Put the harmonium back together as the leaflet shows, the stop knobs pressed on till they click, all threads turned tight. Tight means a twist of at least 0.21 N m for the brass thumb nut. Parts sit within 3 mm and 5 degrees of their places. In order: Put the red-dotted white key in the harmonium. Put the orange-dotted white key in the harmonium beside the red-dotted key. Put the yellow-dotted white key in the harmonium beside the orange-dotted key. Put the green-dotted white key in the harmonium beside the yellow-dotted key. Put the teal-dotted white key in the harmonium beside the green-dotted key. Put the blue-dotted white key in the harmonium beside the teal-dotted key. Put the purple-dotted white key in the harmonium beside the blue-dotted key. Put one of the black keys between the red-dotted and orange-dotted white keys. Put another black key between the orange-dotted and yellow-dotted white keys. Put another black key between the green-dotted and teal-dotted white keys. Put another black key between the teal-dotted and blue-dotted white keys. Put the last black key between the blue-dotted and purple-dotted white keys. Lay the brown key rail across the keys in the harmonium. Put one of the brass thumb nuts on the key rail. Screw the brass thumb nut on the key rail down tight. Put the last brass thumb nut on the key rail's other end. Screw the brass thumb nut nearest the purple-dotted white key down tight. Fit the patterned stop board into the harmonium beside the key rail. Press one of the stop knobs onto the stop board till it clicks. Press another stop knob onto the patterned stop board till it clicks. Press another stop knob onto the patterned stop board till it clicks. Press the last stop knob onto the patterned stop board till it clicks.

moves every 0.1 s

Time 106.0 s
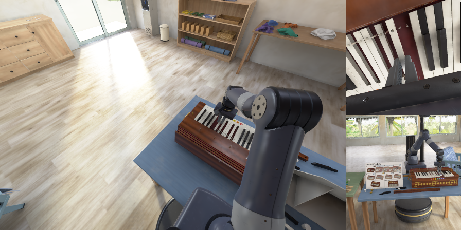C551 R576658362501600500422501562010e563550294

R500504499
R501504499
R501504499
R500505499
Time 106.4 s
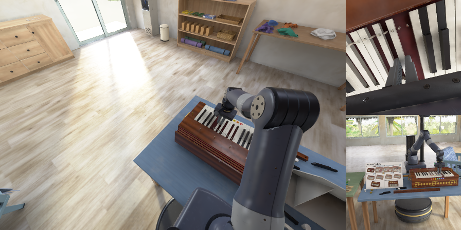C551 R576660362501600500421501562010e563551294

R500504499
R500503498
R500499498
hold
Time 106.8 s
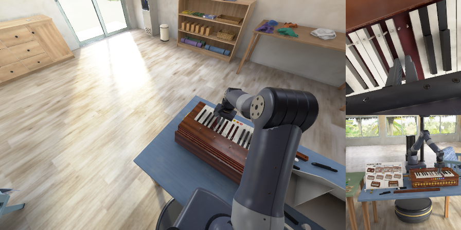C551 R576660362501600500422500562010e563551295

hold
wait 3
R501499499500500500510
R501499499500500500505
hold
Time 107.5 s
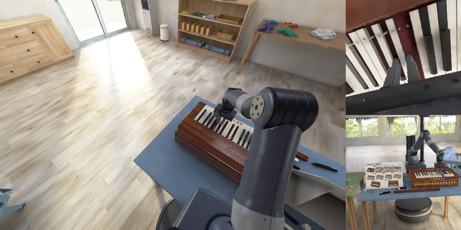C551 R576660362501600500421501562015e563551295

hold
R500496499
R500487499
R500478498
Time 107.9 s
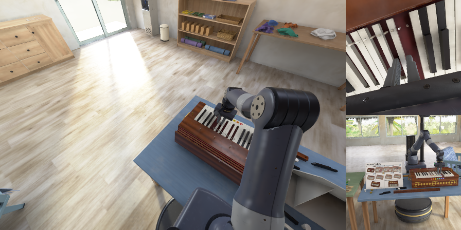C551 R576658362501600500421501562015e563550294

R501473497500502500500
R503472493500505500500
R507473485500509500500
R511477477500511501500
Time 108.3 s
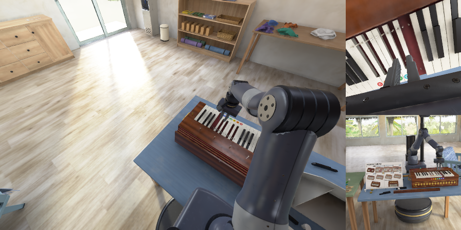C551 R577647359501600500426501568015e563544288

R515485471500512501500
R517490466500512500500
R517494465500511500500
R518497464500511500500
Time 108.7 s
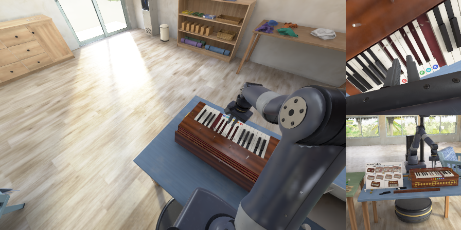C551 R584642346500600500439500579015e565537277

R520499462500511500500
R521499457500512500500
R524499451500514500500
R527500445499515500500
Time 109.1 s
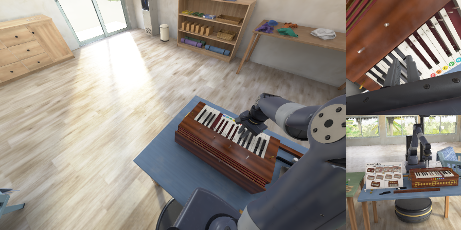C551 R593642328500600501455499589015e567531266

R528500444499516500500
R528500444500516500500
R528500444500516499500
R529500443499516499500
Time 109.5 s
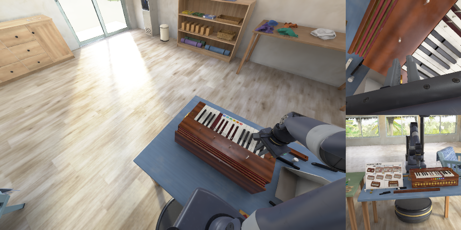C551 R605642304500600501478499597015e568527253

R528499444499516500500
R529500443499516500500
R529500443499516500500
R529500444499516500500
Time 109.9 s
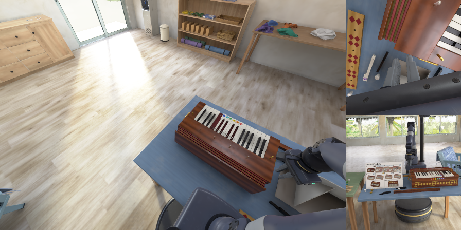C551 R617642280499600501502500600015e569525243

R528500445499516499500
R528502445499516499500
R527506446499516500500
R526513450499518500500
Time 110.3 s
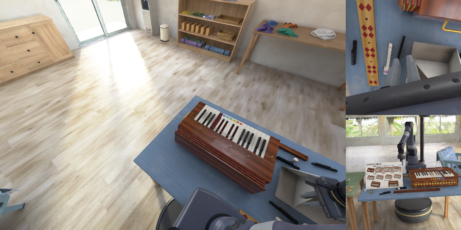C551 R629643257499600501526500597015e573525237

R523525456499519499500
R519536463499519499500
R514544475499518500500
R509546484499517500500
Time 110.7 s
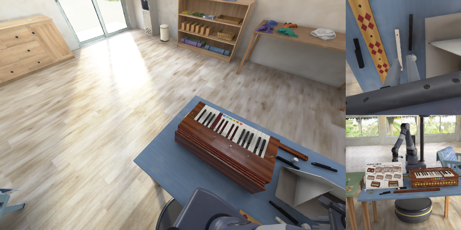C551 R637658241499600501552500585015e588530234

R506540490499513499500
R504531493500510499500
R502524495500507500500
R501516497500504500500
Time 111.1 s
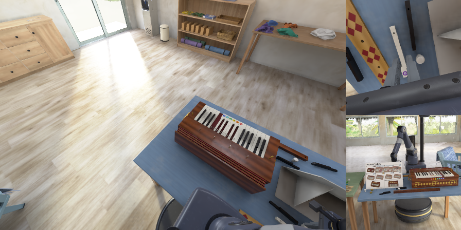C551 R638672238499600500565500576015e601537234

R501507499
hold
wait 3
R499500500
R499500501
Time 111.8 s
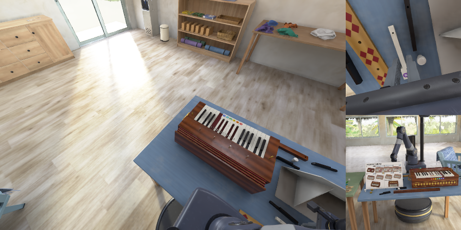C551 R639674237500600500566500575015e603538234

hold
hold
R499506498500500500513
R499513495
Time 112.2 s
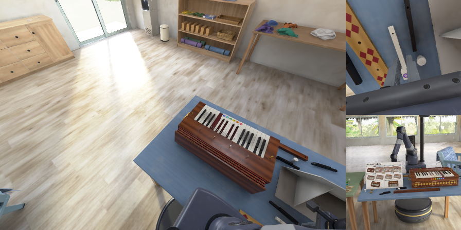C551 R639675237500600500566500575018e604539234

R500519492500501500500
R500521491
R500522493
R500521495
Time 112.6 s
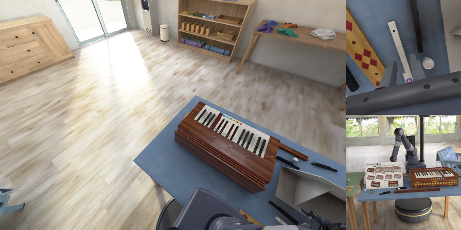C551 R638684234500600500567500574028e611545233

R500517498
R500512499
R499507500
R499502500
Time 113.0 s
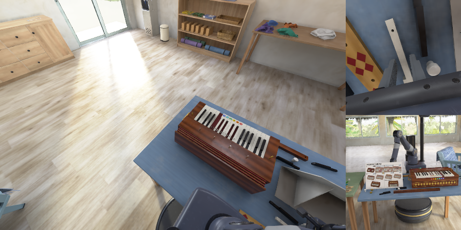C551 R638690234500600500567500574028e616549232

hold
hold
R500500500500500500472
hold
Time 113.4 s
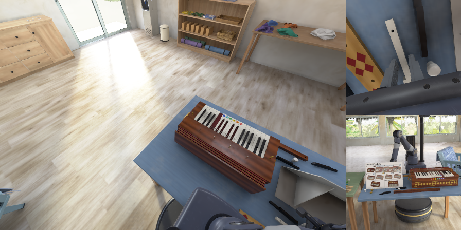C551 R639690234500600500567500575019e616549232

hold
R499499500
hold
hold
R500498500
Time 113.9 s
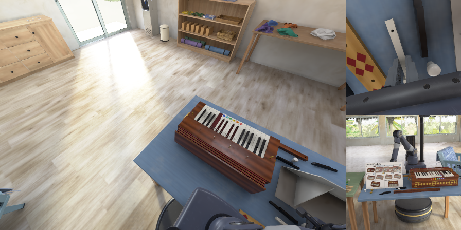C551 R638690234500600500567500575012e616549232

R500490500
R500481500
R499473500
R499468500
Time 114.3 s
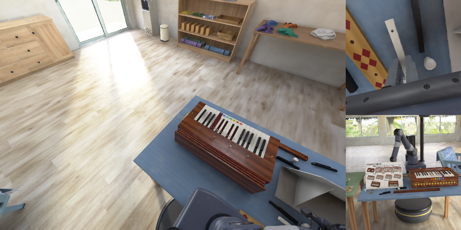C551 R638682234500600500567500575012e610544232

R499463500
R499458500
R499450500
R499442499
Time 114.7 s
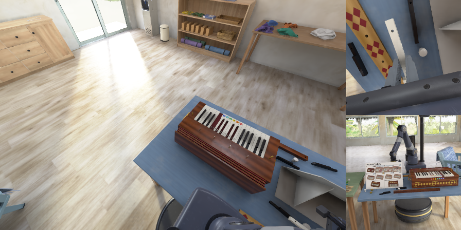C551 R638664234500600500567500575012e594533232

R499439499
R499437500
R499440500
R499443501
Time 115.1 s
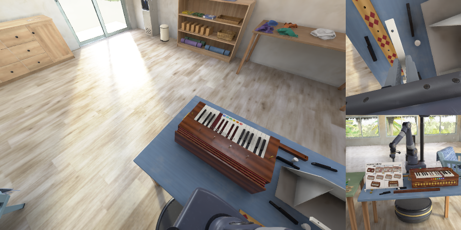C551 R638637234500600500567500575012e573525231

R496452508500498500500
R492462516500495500500
R486476528500490500500
R482489538500487500500
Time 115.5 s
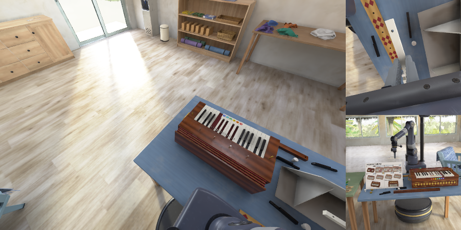C551 R635621240500600500561500580012e560522231

R477496547500483501500
R474499552500481501500
R472501555501481500500
R472501556501481500500
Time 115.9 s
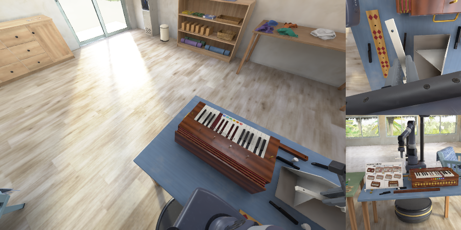C551 R624620262501600499538501593012e555522231

R471501557501480501500
R471501557501479501500
R472501557501480500500
R472500556501480500500
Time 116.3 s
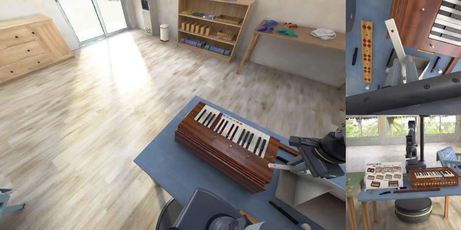C551 R612620286501600499509501600012e557522235

R471500557501480501500
R472501556500480501500
R472501557500480501500
R472501557501480501500
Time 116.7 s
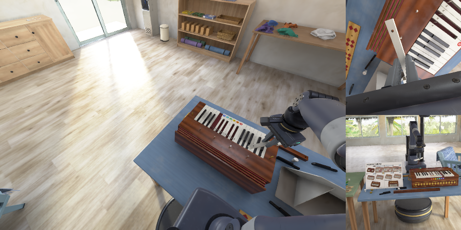C551 R599620310500600499479501598012e561524245

R472500557501480500500
R472500557501480500500
R472501557501480501500
R472501556501480501500
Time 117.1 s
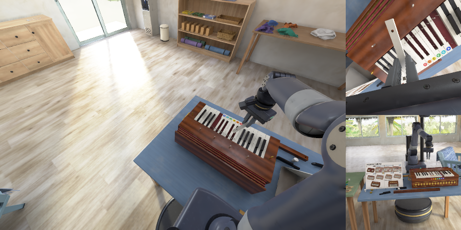C551 R587620335500600499451501587012e562528261

R473501556501480500500
R473501554500481500500
R476504547500483500500
R480510540501485500500
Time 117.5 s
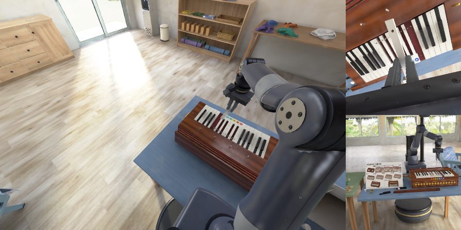C551 R575621357501600499428501570012e560537278

R486522528501490501500
R492535516501494501500
R497542507
R500545501
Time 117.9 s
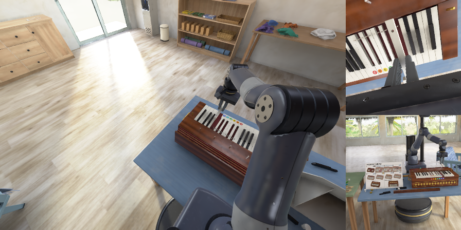C551 R571634366500600499421500562012e560544288

R501540499
R501532499
R501524499
R501519498
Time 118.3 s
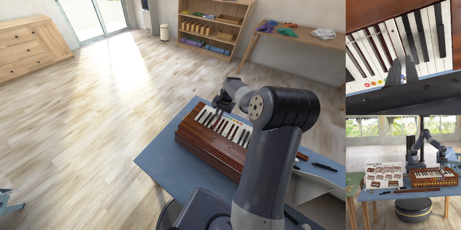C551 R571650366500600500421500562012e561549293

R501510498
hold
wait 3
R500499498
R500498498
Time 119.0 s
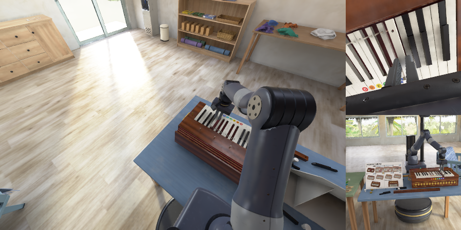C551 R571652366500600500421500562012e561550294

hold
hold
hold
R501501498
R501503498
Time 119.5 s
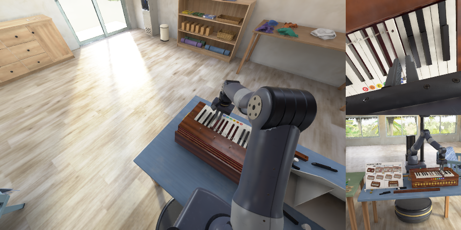C551 R571652366500600500421500562012e561550294

R500504498500499499500
R500505498
R500505498
R501504499
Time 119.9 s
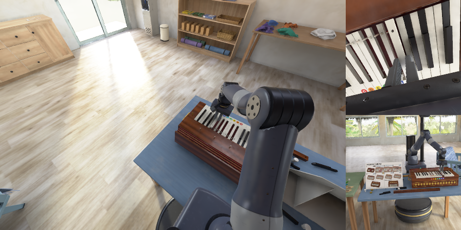C551 R571655366501600500421501561012e561550295

R501504499
R501504499
R500504498
R500504498
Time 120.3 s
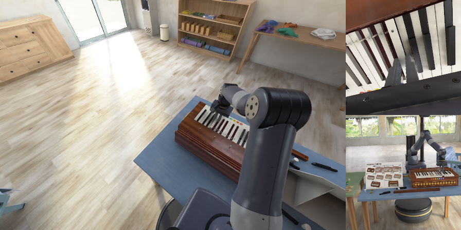C551 R571657366501600500421501561012e561551296

R500504499500500500500
R501504499
R501504499
R501503499
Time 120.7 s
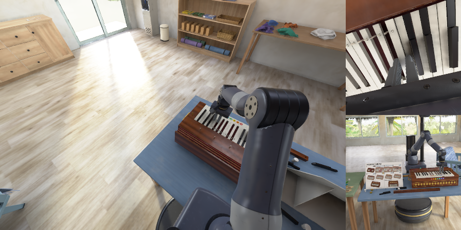C551 R571659366501600500421501561012e561552296

R500499499
hold
hold
hold
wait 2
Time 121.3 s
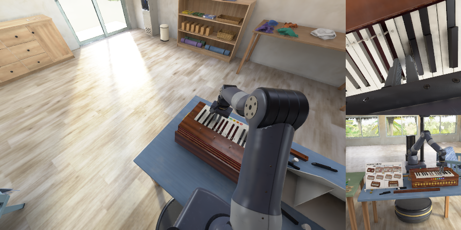C551 R571659366501600500421501561012e561552296

R501499498500500500510
R501499498500500500505
R500499499
hold
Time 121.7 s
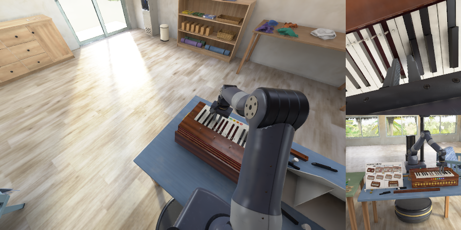C551 R571659366501600499421501561017e561552296

R500497499
R501488498
R501480498
R502476497500498500500
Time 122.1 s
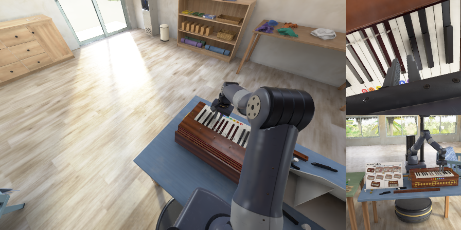C551 R571653366501600499421501561017e561550295

R506478496500496500500
R514485491500494500500
R520493488500492500500
R522497486500491500500
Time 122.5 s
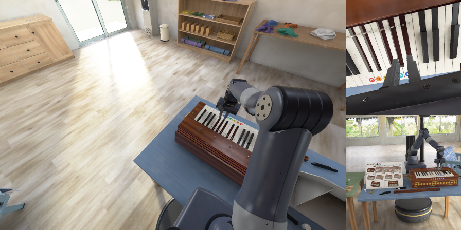C551 R577648362501600500415501553017e563547291

R522498487500491500500
R522499486500492500500
R522499487500492500500
R522499487500492500500
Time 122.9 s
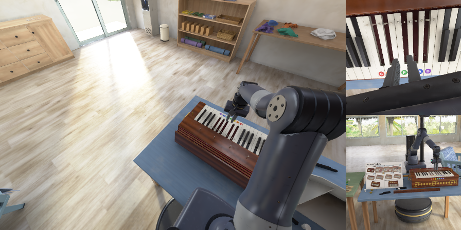C551 R587648357501600500409501541017e567545287

R523499486500491500500
R525499484500491500500
R530499482500489500500
R539499478500486500500
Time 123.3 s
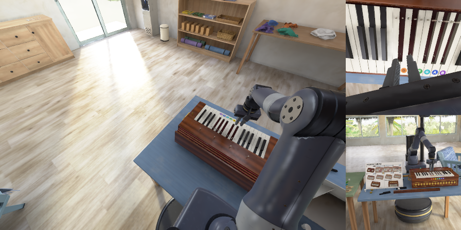C551 R599648350500600500404500526017e572543284

R546500473500483500500
R551500469500481500500
R553499469500481500500
R554499469500480500500
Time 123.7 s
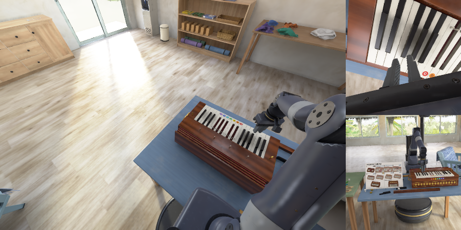C551 R621648338500600500400500499017e581542278

R553500469500480500500
R552500469499480499500
R550501470499481499500
R549504472500480500500
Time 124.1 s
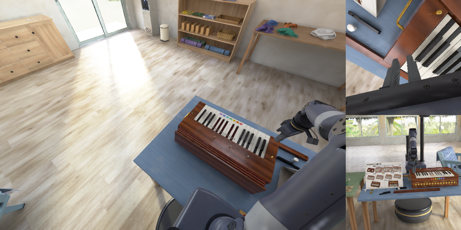C551 R644649325500600500405500470017e592545273

R546511473500479500500
R543519475500478499500
R539526478500477499500
R533534480500476500500
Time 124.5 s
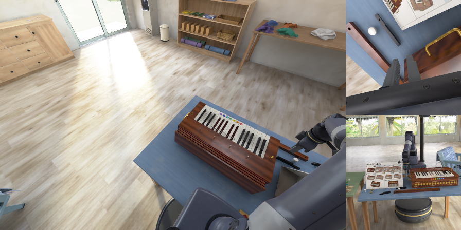C551 R662658315499600500420499439017e604552271

R526537485500478500500
R519534489500482499500
R513527492500486499500
R509520493501490499500
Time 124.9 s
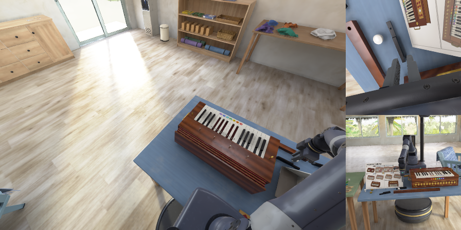C551 R670672310499600500438499421017e613562272

R506514496501494500500
R502507498500497500500
hold
hold
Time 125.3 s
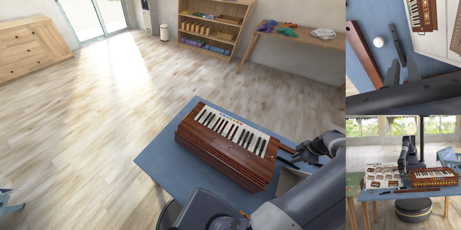C551 R671675310500600500442500419017e615564272

hold
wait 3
R499500500
hold
R499499499
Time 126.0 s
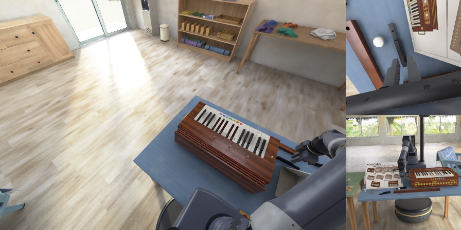C551 R671675310500600500442500419017e615565272

hold
R499499499500500500511
R500505501
R502513503
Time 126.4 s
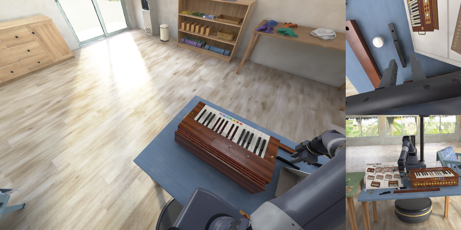C551 R671677310499600500442500419028e615565273

R503521504
R503524504
R502522502
R501517500501500499500
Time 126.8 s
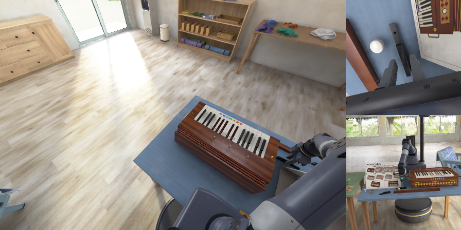C551 R672687312499600500442500419028e618572275

R499511499
hold
hold
hold
R500499500500500500472
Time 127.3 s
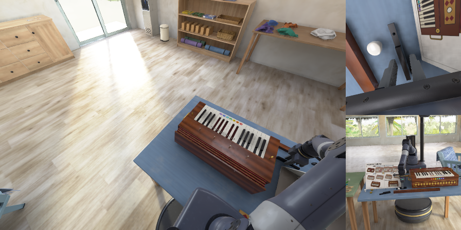C551 R672689312500600501442500419028e619574275

hold
hold
hold
hold
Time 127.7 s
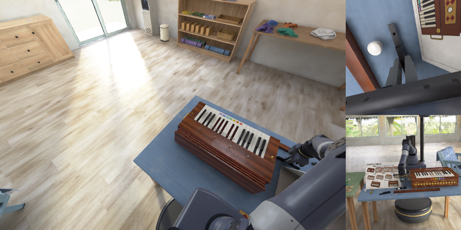C551 R672689312500600500442500419009e619574275

hold
R499496499
R499488499
R499479499500501500500
R498471500500504500500
